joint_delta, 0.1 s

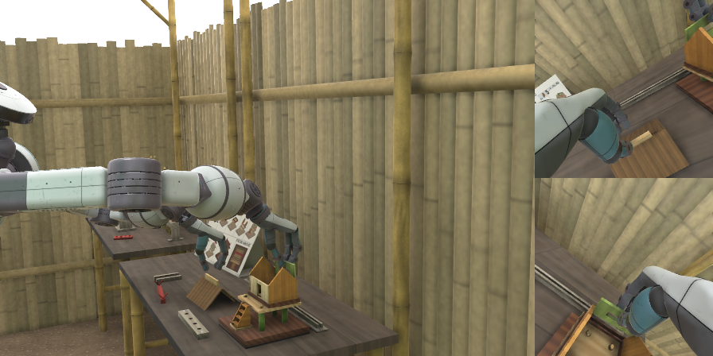R joints 122 31 -107 84 62 -48 52, 917 -61 199, 10 -3 -99, 96 28 9, 0, tips 21 47 152, 33 68 154, 9 68 154. L joints 80 49 -60 116 33 -91 73, 722 207 129, 0 0 -100, -95 -31 0, 23, tips 21 -36 153, 34 -80 154, 9 -80 155. Torso joints 449. Base. Camera 535 -1655 672, 20 97 -13, 98 -21 -3

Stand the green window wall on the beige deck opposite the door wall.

R493498488496491516512500t503525490i498488495m498488493 L499500500500500501500501t500500500i500500500m500500500 B500500500
